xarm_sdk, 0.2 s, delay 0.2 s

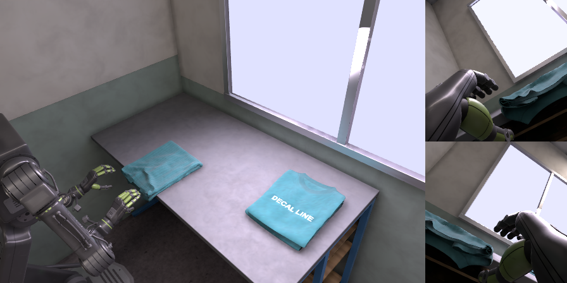R 365 -106 24, 90 14 -40, 41 -1 91, 74, tips 15 2 125, 21 91 126, 4 91 125, -13 92 122, -28 94 108. L 368 105 17, 89 -14 -42, -43 2 -90, 75, tips 15 -2 125, 21 -92 126, 4 -92 126, -13 -92 122, -27 -90 109. Base. Camera 13 -1119 1061, 51 62 -60, 73 -68 -7
right.set_servo_cartesian([364.8, -106.1, 24.0, 113.9, -3.6, 97.1])
right.set_gripper_position(655)
right.move_thumb(14.9, 2.1, 124.8)
right.move_index(21.1, 91.0, 125.8)
right.move_middle(3.5, 91.2, 125.4)
right.move_ring(-12.9, 92.3, 121.7)
right.move_little(-27.8, 93.5, 107.7)
left.set_servo_cartesian([368.0, 105.4, 17.4, -115.1, -2.5, -97.6])
left.set_gripper_position(662)
left.move_thumb(14.8, -2.1, 124.9)
left.move_index(21.1, -91.8, 126.0)
left.move_middle(3.9, -91.8, 125.5)
left.move_ring(-12.9, -91.6, 121.6)
left.move_little(-27.2, -89.9, 108.9)
base.move(0.0, 0.0, 0.0)

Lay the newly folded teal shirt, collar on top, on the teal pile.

right.set_servo_cartesian([364.8, -105.9, 11.8, 113.6, -3.4, 97.2])
right.move_thumb(14.9, 1.9, 124.8)
right.move_index(21.0, 90.3, 125.7)
right.move_middle(3.6, 91.3, 125.4)
right.move_ring(-12.8, 92.5, 121.7)
right.move_little(-27.1, 93.4, 108.1)
left.set_servo_cartesian([367.9, 106.1, 5.6, -114.5, -2.4, -97.6])
left.set_gripper_position(664)
left.move_thumb(14.9, -1.9, 124.9)
left.move_index(21.1, -92.0, 126.0)
left.move_middle(3.9, -92.0, 125.6)
left.move_ring(-12.8, -90.9, 121.6)
left.move_little(-27.9, -93.4, 107.4)
